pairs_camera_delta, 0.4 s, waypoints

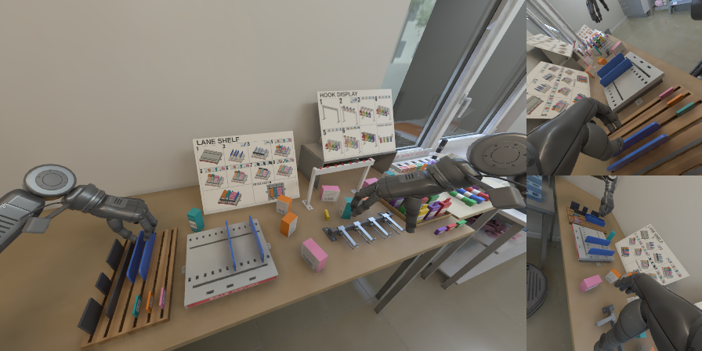R 285 106 424, -1 83 56, -89 -26 37, 96, tips 15 -12 123, 21 106 124, 4 106 125, -13 107 122, -28 104 102. L -344 169 490, -2 83 55, -95 16 -27, 15, tips 15 -32 124, 24 -62 126, 6 -61 125, -10 -40 66, -21 -39 60. Base. Head -18 31. Camera 530, 2 -83 -56

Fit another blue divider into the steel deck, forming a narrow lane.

R: position x=+0 y=+0 z=+0 | L: position x=-3 y=+42 z=+29 rotation rx=+0.0 ry=+0.2 rz=+0.5 grip=+1 thumb thumb_x=+0 thumb_y=-1 thumb_z=+0 index index_x=+0 index_y=+1 index_z=+0 middle middle_x=+0 middle_y=+2 middle_z=+0 ring ring_x=+0 ring_y=+0 ring_z=+0 little little_x=+0 little_y=+0 little_z=+0
